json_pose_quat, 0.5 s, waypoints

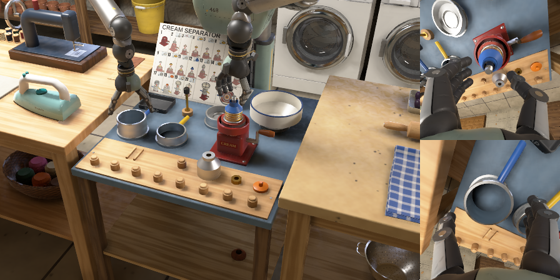R 457 -263 97, 0 0 -100, -58 82 1, 126, tips 0 -76 145, 23 74 146, 0 74 147, -23 74 146. L 444 135 230, -5 -8 -100, 48 87 -9, 66, tips 0 41 145, 23 -41 147, 0 -42 147, -23 -40 147. Base. Camera 1735 573 1010, -76 -31 -58, -37 93 -1
{"right": {"position": [0.457, -0.263, 0.097], "rotation": [0.002, 0.302, -0.953, -0.002], "gripper": 0.126, "thumb": [0.000, -0.076, 0.145], "index": [0.023, 0.074, 0.146], "middle": [0.000, 0.074, 0.147], "ring": [-0.023, 0.074, 0.146]}, "left": {"position": [0.444, 0.135, 0.230], "rotation": [0.013, -0.249, -0.968, 0.042], "gripper": 0.066, "thumb": [0.000, 0.041, 0.145], "index": [0.023, -0.041, 0.147], "middle": [0.000, -0.042, 0.147], "ring": [-0.023, -0.040, 0.147]}, "base": [0.000, 0.000, 0.000]}

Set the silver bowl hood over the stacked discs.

{"right": {"position": [0.457, -0.264, 0.096], "index": [0.023, 0.073, 0.147], "middle": [0.000, 0.073, 0.147]}, "left": {"position": [0.497, 0.125, 0.255], "rotation": [0.006, -0.410, -0.912, 0.030], "gripper": 0.108, "thumb": [0.000, 0.064, 0.145], "index": [0.023, -0.063, 0.147], "middle": [0.000, -0.064, 0.147], "ring": [-0.023, -0.063, 0.147]}}
